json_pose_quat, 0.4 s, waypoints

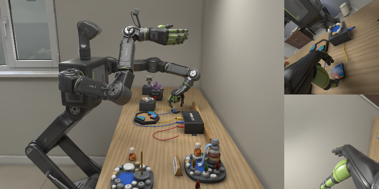R 558 -94 535, 72 67 15, 69 -69 -23, 96, tips 15 -12 123, 21 106 124, 4 106 125, -13 107 122, -28 104 102. L 503 265 49, -2 -1 -100, 88 47 -2, 53, tips 15 -13 124, 23 -81 125, 6 -81 126, -10 -41 66, -21 -39 60. Base. Camera 753 -1347 579, -27 92 -27, 96 28 -1
{"right": {"position": [0.558, -0.094, 0.535], "rotation": [0.358, -0.629, -0.166, -0.670], "gripper": 0.096, "thumb": [0.015, -0.012, 0.123], "index": [0.021, 0.106, 0.124], "middle": [0.004, 0.106, 0.125], "ring": [-0.013, 0.107, 0.122], "little": [-0.028, 0.104, 0.102]}, "left": {"position": [0.503, 0.265, 0.049], "rotation": [0.005, -0.515, -0.857, 0.007], "gripper": 0.053, "thumb": [0.015, -0.013, 0.124], "index": [0.023, -0.081, 0.125], "middle": [0.006, -0.081, 0.126], "ring": [-0.010, -0.041, 0.066], "little": [-0.021, -0.039, 0.060]}, "base": [0.000, 0.000, 0.000]}

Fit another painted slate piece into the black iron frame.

{"left": {"position": [0.502, 0.267, 0.027], "rotation": [0.011, -0.511, -0.859, 0.008], "middle": [0.006, -0.080, 0.126], "little": [-0.021, -0.040, 0.059]}}
